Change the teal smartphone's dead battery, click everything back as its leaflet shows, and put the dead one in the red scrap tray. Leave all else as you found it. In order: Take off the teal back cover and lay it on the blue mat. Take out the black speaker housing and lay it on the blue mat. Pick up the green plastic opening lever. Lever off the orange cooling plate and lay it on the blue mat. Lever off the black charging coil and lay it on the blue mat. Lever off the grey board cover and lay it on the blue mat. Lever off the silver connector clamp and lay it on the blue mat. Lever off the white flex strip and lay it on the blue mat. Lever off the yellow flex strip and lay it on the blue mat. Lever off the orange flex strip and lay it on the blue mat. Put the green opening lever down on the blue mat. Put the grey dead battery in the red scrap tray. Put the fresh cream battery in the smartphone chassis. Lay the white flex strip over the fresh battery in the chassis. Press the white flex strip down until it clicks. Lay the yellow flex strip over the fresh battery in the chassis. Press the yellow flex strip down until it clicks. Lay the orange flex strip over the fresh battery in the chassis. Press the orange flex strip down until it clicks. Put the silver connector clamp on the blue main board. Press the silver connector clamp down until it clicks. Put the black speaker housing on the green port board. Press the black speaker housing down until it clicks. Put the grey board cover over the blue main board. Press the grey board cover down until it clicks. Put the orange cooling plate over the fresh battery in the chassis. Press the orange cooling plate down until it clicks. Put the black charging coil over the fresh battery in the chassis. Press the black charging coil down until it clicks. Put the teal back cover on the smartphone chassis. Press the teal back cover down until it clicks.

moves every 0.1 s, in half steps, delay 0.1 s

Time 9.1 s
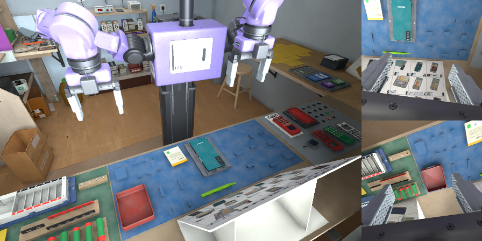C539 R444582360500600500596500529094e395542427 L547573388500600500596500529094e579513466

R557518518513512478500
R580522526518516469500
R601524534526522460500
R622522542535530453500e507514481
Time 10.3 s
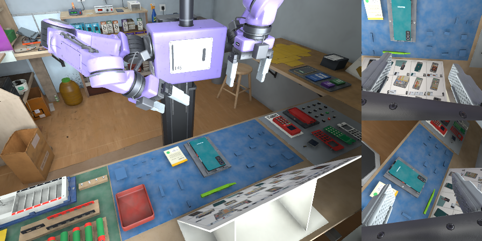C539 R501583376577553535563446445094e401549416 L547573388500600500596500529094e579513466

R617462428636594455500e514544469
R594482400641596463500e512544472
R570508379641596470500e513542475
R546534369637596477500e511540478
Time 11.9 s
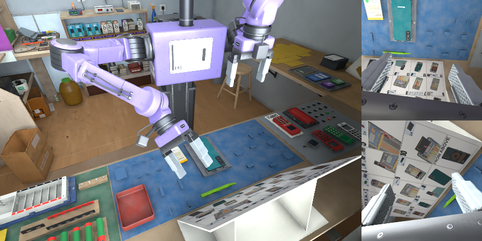C539 R506613336548569446436570532094e408559407 L547573388500600500596500529094e579513466

R436554580567550528500e512490496
R441542588563546528500e512492496
R447530592558542528500e509492496
R453520591552536526500e509494496
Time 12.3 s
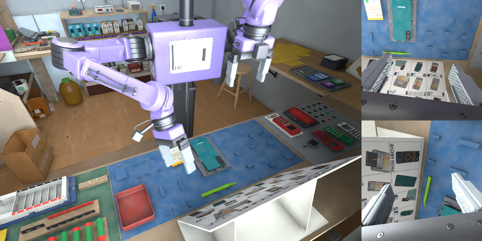C539 R496622348525590464442543569094e410558407 L547573388500600500596500529094e580513466

R459512588548532524500e510496494
R464506581543528521500e509496496
R470502570537524520500e507496497
R476498560532520517500e507496497
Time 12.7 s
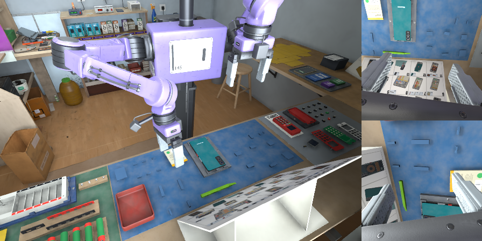C539 R491624360510598483450520584094e410557406 L547573388500600500596500529094e579513466

R482496550524514514500e507498497
R486496538519510511500
R492496525512506507500
R495498513507504504500
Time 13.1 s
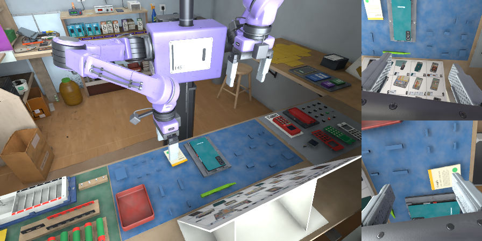C539 R487624368502600497457504590094e411557406 L547573388500600500596500529094e579513466

hold
R499500502
hold
hold
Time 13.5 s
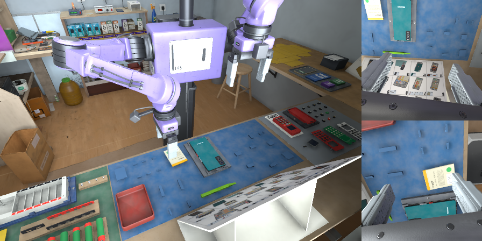C539 R487623370500600500459500591094e411557406 L547573388500600500596500529094e579513466

hold
L499502502
L493514503
L487530506498498499500
L473560510494496499500
L461586514490494497497
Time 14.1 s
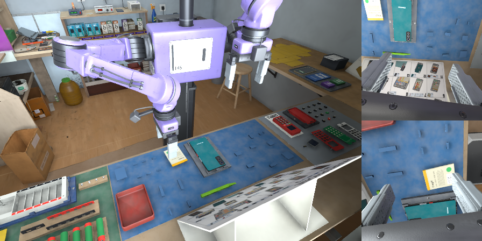C539 R487623370500600500459500591094e412557406 L546575389500600500596500529094e579513466

L452608518489494496500
L447620522489494496500e475498492
L445628523489494496500e467502485
L442630524488494497496
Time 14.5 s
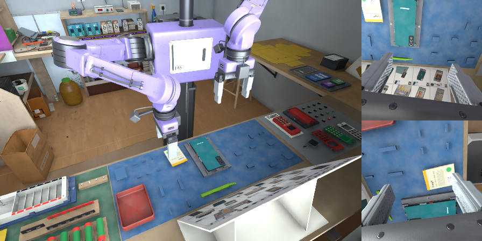C539 R487623370500600500459500591094e412557406 L538594392503600494594499533091e575513465

L442630524486494496500
L442630524486494496500
L443630525486492496500
L443630525488492497500e424528464
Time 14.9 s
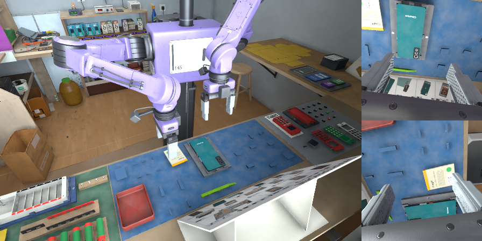C539 R487623370500600500459500591094e412557406 L530612395506599488593499536087e568514463

L445626523488492497500e436538455
L448618520489494498497e455546450
L461584514e490544450
L478548510496498500500e529540455
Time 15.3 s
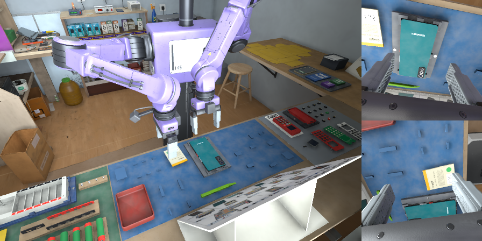C539 R487623370500600500459500591094e412557406 L522631398508598482592499540084e557519456

L490518506e561536457
Le577540457
L497508501497500501500e564540463
L493520500e529532471
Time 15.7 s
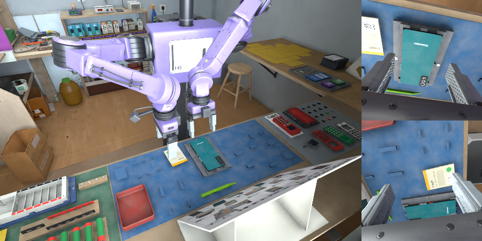C539 R487623370500600500459500591094e412557406 L520635399509598481592500540084e563525449

L490526501497498498500e501522482
L491520504
hold
hold
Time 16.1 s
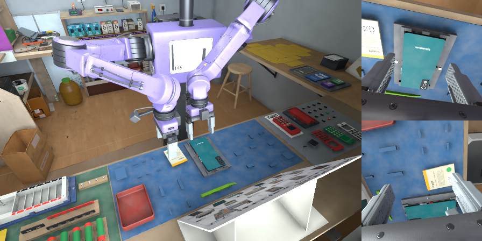C539 R486623370500600500459500591094e412557406 L519638399510597480591500541084e566529446

L500502500
hold
hold
L499512502
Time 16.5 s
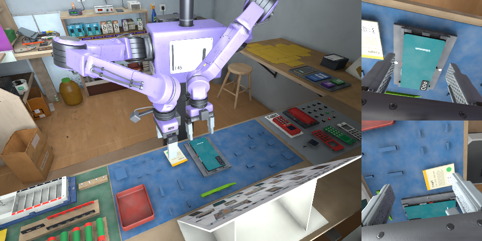C539 R487623370500600500459500591094e412557406 L519639399510597480591500541084e566529446

L501526503499500502497
L501546503
L500558504
L501556503
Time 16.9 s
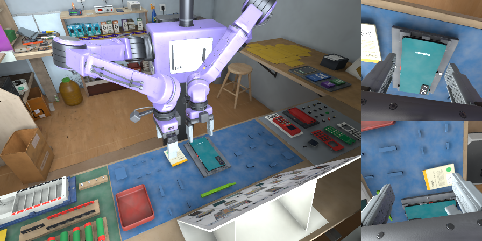C539 R487623370500600500459500591094e412557406 L519644400509597479591500541081e563531444

L499546502
L500530500500502500500
L500518500
Le501508494
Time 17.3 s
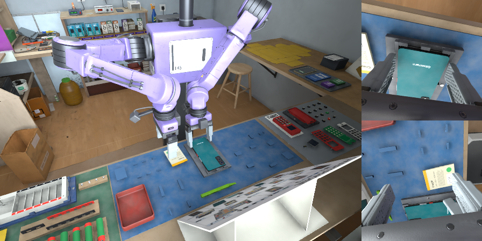C539 R487623370500600500459500591094e412557406 L519650400509597479591500541081e561534442

hold
hold
hold
hold
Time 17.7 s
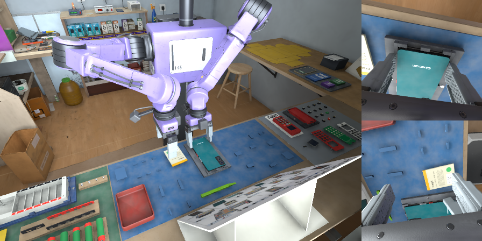C539 R487623370500600500459500591094e412557406 L519650400509597479591500540081e561534442

hold
hold
L501500498
L502500497
hold
L503498495
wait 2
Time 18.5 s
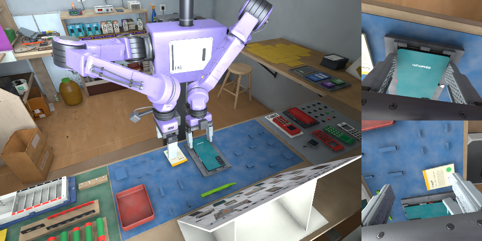C539 R487623370500600500459500591094e412557406 L519650400509597480591500541081e562535442

hold
L500500500500500500479
hold
hold
